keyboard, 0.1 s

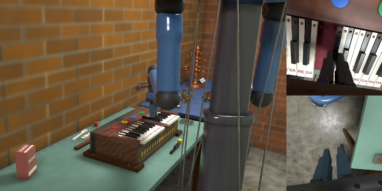R 462 491 1623, 0 100 0, -98 0 20, 15. L 72 522 1521, 0 100 -1, 47 0 88, 10. Base. Camera 677, 1 27 96, 100 -4 0

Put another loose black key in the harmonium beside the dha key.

L> f3 x10
